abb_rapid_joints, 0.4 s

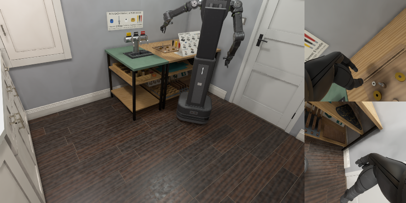R joints -40 14 -1 83 -1 -11 2, 163 -300 722, -7 -18 -98, 99 13 -10, 81, tips 13 -10 103, 18 89 104, 3 90 105, -10 90 102, -24 88 86. L joints -7 63 -3 86 32 -56 61, 434 587 991, 0 0 -100, -65 -76 1, 11, tips 13 -23 104, 13 -56 105, 6 -36 62, -8 -34 55, -18 -33 50. Torso joints 924. Base. Camera -2115 145 1515, 82 17 -55, 24 -97 5
T_ROB_R: MoveAbsJ [-39.7,13.5,-0.5,83.3,-1.1,-11.4,1.8], vmax, fine, tool0;
T_ROB_R: g_MoveTo 80.6;
T_ROB_R: Set_thumb [12.7,-10.4,103.3];
T_ROB_R: Set_index [17.7,89.0,104.2];
T_ROB_R: Set_middle [3.4,89.7,105.3];
T_ROB_R: Set_ring [-10.5,90.0,102.2];
T_ROB_R: Set_little [-23.6,87.9,85.7];
T_ROB_L: MoveAbsJ [-7.4,63.4,-3.3,86.1,31.6,-55.7,60.5], vmax, fine, tool0;
T_ROB_L: g_MoveTo 11.1;
T_ROB_L: Set_thumb [12.9,-22.5,104.4];
T_ROB_L: Set_index [13.1,-56.0,105.4];
T_ROB_L: Set_middle [5.5,-36.4,61.8];
T_ROB_L: Set_ring [-7.9,-33.5,54.9];
T_ROB_L: Set_little [-18.1,-33.0,49.9];
Set_torso [923.9];
Set_base [0.0,0.0,0.0];

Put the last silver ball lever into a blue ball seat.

T_ROB_R: Set_thumb [12.5,-10.3,103.3];
T_ROB_R: Set_index [17.8,89.0,104.3];
T_ROB_R: Set_middle [3.3,89.6,105.3];
T_ROB_R: Set_ring [-10.6,89.9,102.2];
T_ROB_R: Set_little [-23.7,87.8,85.8];
T_ROB_L: MoveAbsJ [-2.8,58.1,-6.3,81.7,25.5,-57.4,64.4], vmax, fine, tool0;
T_ROB_L: g_MoveTo 10.9;
T_ROB_L: Set_thumb [12.9,-22.4,104.4];
T_ROB_L: Set_index [13.1,-56.2,105.4];
T_ROB_L: Set_middle [5.5,-36.4,62.0];
T_ROB_L: Set_little [-17.9,-33.2,50.2];
Set_base [0.2,-0.1,0.0];
